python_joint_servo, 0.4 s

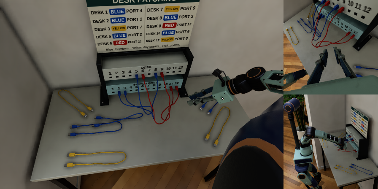R joints 72 44 64 115 4 38 -89, 501 0 187, 25 60 -76, 93 -38 1, 27. Torso joints 402. Base. Camera -2 252 820, 64 -1 -77, 1 -100 2
arm.servo_j([1.250, 0.761, 1.108, 2.008, 0.064, 0.659, -1.545])
arm.gripper.move(0.027)
torso.move(0.402)
base.move(0.000, 0.000, 0.000)

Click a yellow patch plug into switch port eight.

arm.servo_j([1.221, 0.852, 1.052, 1.866, -0.084, 0.931, -1.733])
